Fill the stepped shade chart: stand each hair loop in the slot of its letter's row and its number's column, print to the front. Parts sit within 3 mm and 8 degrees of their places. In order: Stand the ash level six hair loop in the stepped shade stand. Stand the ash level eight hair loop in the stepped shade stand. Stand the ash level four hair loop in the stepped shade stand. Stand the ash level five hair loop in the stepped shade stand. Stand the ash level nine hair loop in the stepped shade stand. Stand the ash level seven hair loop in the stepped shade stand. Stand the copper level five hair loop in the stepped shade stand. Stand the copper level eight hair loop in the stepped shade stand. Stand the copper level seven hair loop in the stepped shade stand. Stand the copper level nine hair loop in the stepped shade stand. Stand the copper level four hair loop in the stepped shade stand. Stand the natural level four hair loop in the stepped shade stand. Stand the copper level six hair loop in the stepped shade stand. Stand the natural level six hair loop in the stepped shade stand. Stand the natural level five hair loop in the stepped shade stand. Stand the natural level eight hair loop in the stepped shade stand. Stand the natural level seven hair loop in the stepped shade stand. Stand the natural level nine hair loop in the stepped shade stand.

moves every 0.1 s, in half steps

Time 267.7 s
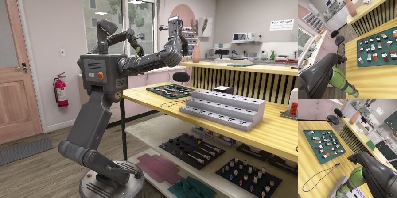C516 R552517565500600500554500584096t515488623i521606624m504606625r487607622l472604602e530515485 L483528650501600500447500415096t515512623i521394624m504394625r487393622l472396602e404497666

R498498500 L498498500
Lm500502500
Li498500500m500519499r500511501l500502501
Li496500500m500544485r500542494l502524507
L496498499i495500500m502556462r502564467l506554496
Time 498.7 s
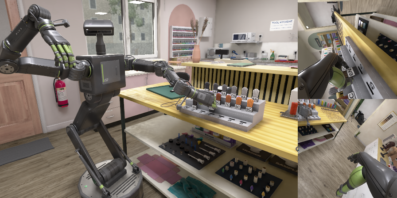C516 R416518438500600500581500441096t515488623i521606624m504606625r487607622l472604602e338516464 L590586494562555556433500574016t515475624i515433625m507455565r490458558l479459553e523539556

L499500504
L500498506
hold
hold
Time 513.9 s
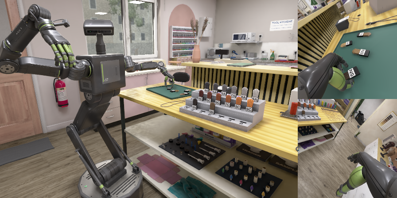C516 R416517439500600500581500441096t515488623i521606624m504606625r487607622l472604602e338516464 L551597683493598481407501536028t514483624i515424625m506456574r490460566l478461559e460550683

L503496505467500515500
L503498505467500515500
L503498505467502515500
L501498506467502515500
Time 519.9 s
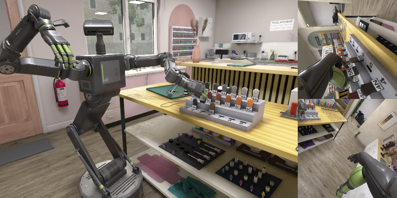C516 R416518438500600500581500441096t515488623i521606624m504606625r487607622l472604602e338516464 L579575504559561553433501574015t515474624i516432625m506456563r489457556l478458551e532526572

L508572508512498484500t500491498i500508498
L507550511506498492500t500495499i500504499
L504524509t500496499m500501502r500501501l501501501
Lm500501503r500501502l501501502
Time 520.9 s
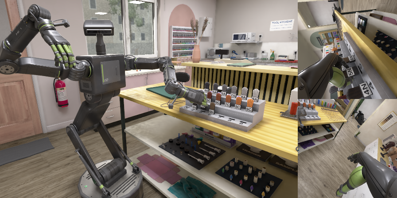C516 R416517438500600500581500441096t515488623i521606624m504606625r487607622l472604602e339516464 L581587506563553557432502573016t515474624i515432625m506456566r490458559l479460554e530533568

L500498508
hold
hold
L499498502
L498500500
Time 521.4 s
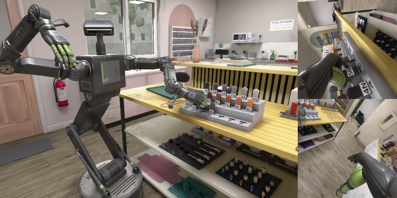C516 R416518438500600500581500441096t515488623i521606624m504606625r487607622l472604602e339516464 L581587506563553557432502573016t515474624i515432625m506456566r490458559l479460554e531533568

L498506500502502500500
L498508500
L498510500
L498508500
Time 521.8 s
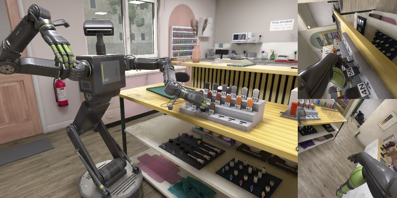C516 R416518438500600500581500441096t515488623i521606624m504606625r487607622l472604602e339516464 L580588506563552557432501574016t515474624i515432625m506456566r490458559l479460554e530534568

L499508502
L499508502
L500510502
L500510502
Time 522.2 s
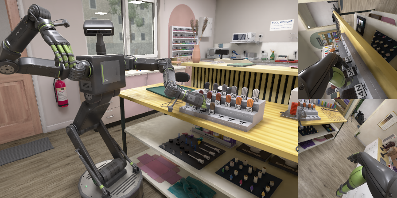C516 R416518438500600500581500441096t515488623i521606624m504606625r487607622l472604602e339516464 L580591506563552557432501574016t515474624i515432625m506456566r490458559l479460554e530536567

L499510502
L499506502
hold
hold
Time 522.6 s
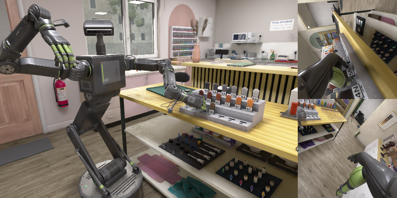C516 R416518438500600500581500441096t515488623i521606624m504606625r487607622l472604602e339516464 L580593506563552557432501574016t515474624i515432625m506456566r490458559l479460554e530537567

Lt500497499i500503499
Lt500499500i500501500
Lt500501500i500499500
Lt500503500i500497500
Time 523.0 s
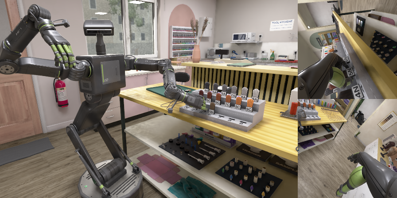C516 R416518438500600500581500441096t515488623i521606624m504606625r487607622l472604602e339516464 L580593506563552557432501574017t515475624i515431625m506456566r490458559l479460554e530537567

Lt500504500i500496500
hold
Lm500501503r500500502l500500502
Lt500502500m500501505
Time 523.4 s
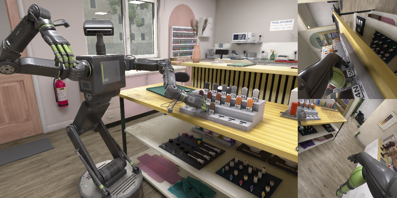C516 R416518438500600500581500441096t515488623i521606624m504606625r487607622l472604602e339516464 L580593506563552557432501574022t515478624i515427625m506456567r490458560l479460554e530537567

L499496502t500501500m500500506
L487484499500502502500m500500505r500500502l500500502
L475468498499502504500m500500502
L467450517497504513500m500500502r500500502
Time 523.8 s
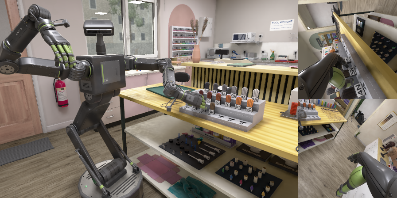C516 R416518438500600500581500441096t515488623i521606624m504606625r487607622l472604602e339516464 L578590505563553557433500574023t515479624i515427625m506457573r490458562l478460557e530535568

L465438540497506521500r500500502l500500502e526444559
L468432566494506526500
L470438584493506531500t500503500i500497500
L476454597494506533500r500501501
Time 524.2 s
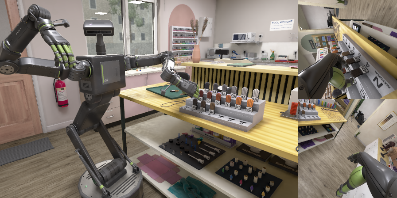C516 R416517438500600500581500441096t515488623i521606624m504606625r487607622l472604602e339516464 L570577517555566551438491578024t515480624i515426625m506456574r490458564l478460559e537524586

L477470603494506533500t500503500l501501501
L478482607492506533500r500501501e508490626
L479492609492506533500r500501501e497496631
L481500610492506533500e486506630
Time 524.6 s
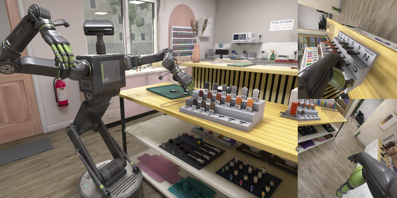C516 R416517438500600500581500441096t515488623i521606624m504606625r487607622l472604602e339516464 L565573536542579545444483581028t515482624i515424625m506456574r490459565l479461559e538521614

L483506610490504534500
L487506611490502534500
L492510612490502534500
L495512609488504532500
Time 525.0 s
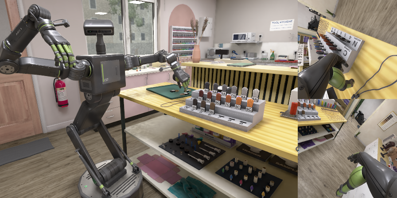C516 R416517438500600500581500441096t515488623i521606624m504606625r487607622l472604602e339516464 L561575563520591536453476585028t515482624i515424625m506456574r490460566l479461560e530526641

L499514608487502530500
L503516609487502528500
L507514608484502527500
L511516607484500527500
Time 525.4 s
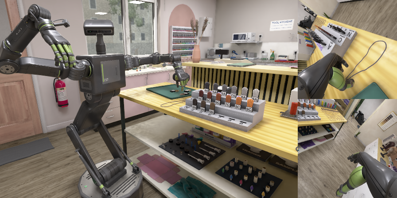C516 R416517438500600500581500441096t515488623i521606624m504606625r487607622l472604602e339516464 L560579586501597525460477589028t515482624i515424625m506456574r490460566l479461560e516532662

L513518606486500526500
L515518606486502524500
L513520606483502523500
L512520604483500521500e464512522
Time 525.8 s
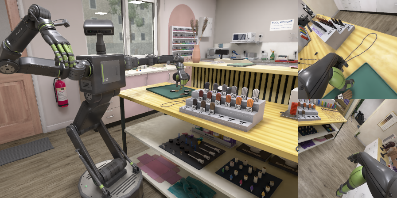C516 R416517439500600500581500441096t515488623i521606624m504606625r487607622l472604602e339516464 L562583607485598515464480591028t515482624i515424625m506456574r490460566l479461560e504534671

L511518605482500519500e475512515
L509518605482500517500e482512509
L505518606483500515500
L498518606483502515500
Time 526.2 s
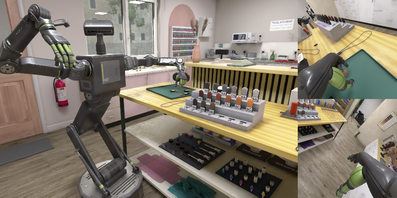C516 R416517439500600500581500441096t515488623i521606624m504606625r487607622l472604602e339516464 L563587633470595499466490593028t515482624i515424625m506456574r490460566l479461560e500537674

L494516605483502515500
L490516598485502512500
L487520584488502509500
L489522561493500504500
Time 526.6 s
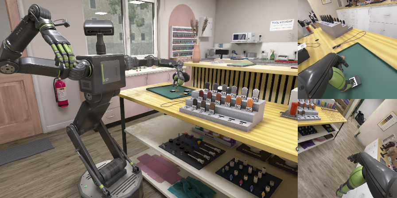C516 R416517439500600500581500441096t515488623i521606624m504606625r487607622l472604602e339516464 L559591654461591488468499595028t515483624i515424625m506456574r490460566l479461560e502536672

L494522539497500503500
L496514517
hold
hold
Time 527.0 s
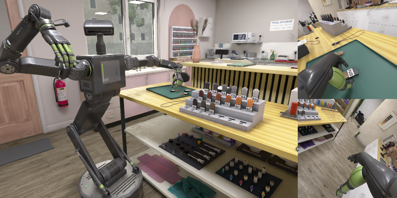C516 R416517439500600500581500441096t515488623i521606624m504606625r487607622l472604602e339516464 L558595660460590486468501595028t515483624i515424625m506456574r490460566l479461560e504536671

hold
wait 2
L500500494
hold
L501498496
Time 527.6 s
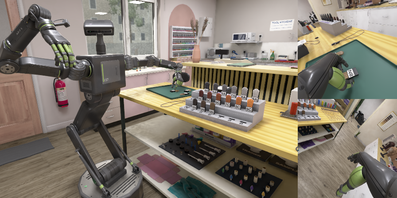C516 R416517439500600500581500441096t515488623i521606624m504606625r487607622l472604602e339516464 L558595659460591486468500595028t515483624i515424625m506456574r490460566l479461560e504536671

hold
hold
L501500496
L500506494500498500500
L502514491
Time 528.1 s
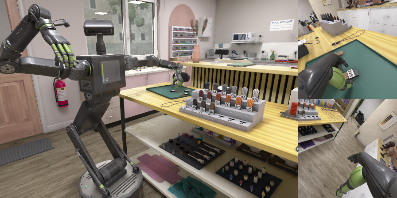C516 R416517439500600500581500441096t515488623i521606624m504606625r487607622l472604602e339516464 L559596658460591486467500594028t515483624i515424625m506456574r490460566l479461560e504536671

L500520494
L501520496
L501516498
L501510498t500494500i500506500
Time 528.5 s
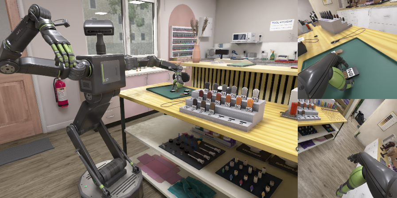C516 R416517439500600500581500441096t515488623i521606624m504606625r487607622l472604602e339516464 L559600658460590486467500594028t515482624i515424625m506456574r490460566l479461560e505536670

L500504498t500498500i500502500
L500502498t500494499i500506499m500500499r500500499l500500499
Lt500496500i500505500m500500501r500500501l501500500
Lm500500501
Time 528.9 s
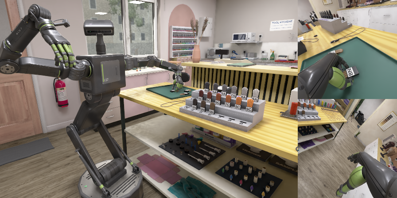C516 R416517439500600500581500441096t515488623i521606624m504606625r487607622l472604602e339516464 L559601658460591486467500594020t515477624i515429625m506456574r490460565l479461559e506536670

Li500503501m500500501r500500501l500500501
Lt500497500i500505500
Lt500496500
Lt500499500i500503499
Lt500495499i500506498m500500499r500500499l500500499
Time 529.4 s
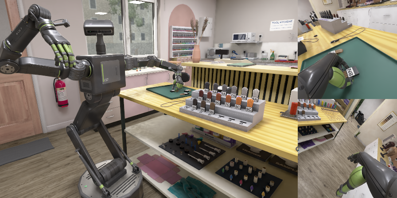C516 R416517439500600500581500441096t515488623i521606624m504606625r487607622l472604602e339516464 L559601658460591486467500594017t515476625i515433626m506457575r490460566l478461560e506536670

Lt500491498i501510497m500500497r500500497l501500497
L500496498t501488497i502512497
L501480496501500498500m500500497r500500497l501499497
L503460489503500495500t501492498i501507498m500500497r500500497l501499497
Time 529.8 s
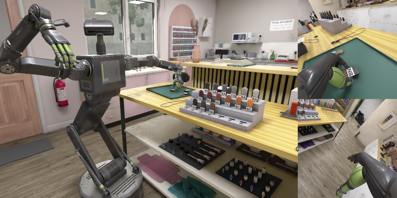C516 R416517439500600500581500441096t515488623i521606624m504606625r487607622l472604602e339516464 L559599657461591486467500594015t515475624i516434625m506456572r490460563l479461557e504536671

L508442473508500492500t500496499i500505499m500500497
L513430453512500484500m500500497r500500497l500500498
L514428434513500480500t500494499m500500497r500499498
L514432420515498478500t500495499l500499499
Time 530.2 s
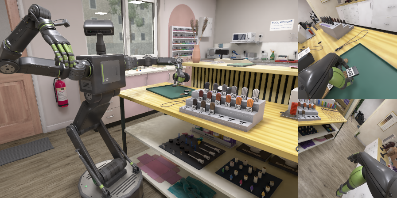C516 R416517439500600500581500441096t515488623i521606624m504606625r487607622l472604602e339516464 L562584646473596495466495594016t515476624i515434625m506456567r490459560l479460554e497536675

L512438410516498475500e487504507
L510444404516498475500e496506501
L507448401516498473500
L506450401516498473500
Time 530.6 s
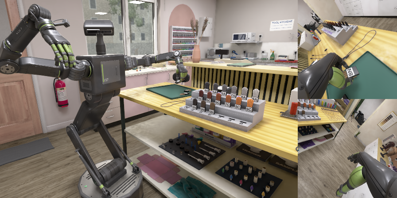C516 R416517439500600500581500441096t515488623i521606624m504606625r487607622l472604602e339516464 L565572626493599508463490592016t515476624i515434625m506456567r490459560l479459554e496537676

L504452402516498473500
L505454400515496471500
L505456400515496469500
L505460400515496469500
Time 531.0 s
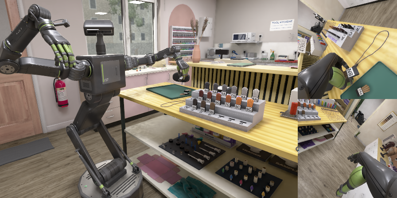C516 R416517439500600500581500441096t515488623i521606624m504606625r487607622l472604602e339516464 L568562605515597520458488590016t515476624i515434625m506456567r490459560l479459554e504534671

L507466399515494469500
L511472400515494469500
L511480408513494472500
L511488423510494475500e550478444
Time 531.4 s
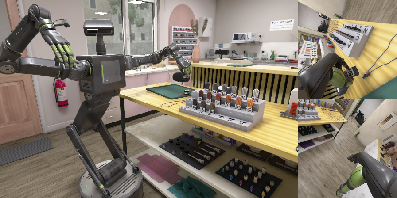C516 R416517438500600500581500441096t515488623i521606624m504606625r487607622l472604602e339516464 L570556586532590530452487587016t515476624i515434625m506456567r490459560l479459554e518530660

L507494455507498486500
hold
hold
hold
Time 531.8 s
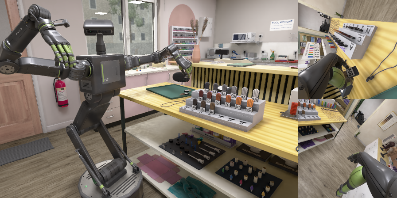C516 R416517438500600500581500441096t515488623i521606624m504606625r487607622l472604602e339516464 L572556580537587534451488586016t515476624i515434625m506456567r490459560l479459554e521528655

hold
hold
hold
L501500504
hold
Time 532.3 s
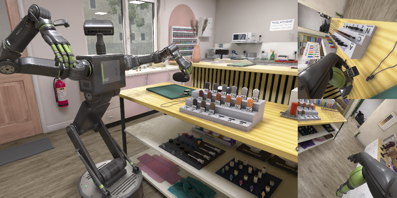C516 R416517438500600500581500441096t515488623i521606624m504606625r487607622l472604602e339516464 L572556581537587533451488586016t515476624i515434625m506456567r490459560l479459554e521528656

hold
hold
hold
B505496500
B513489500
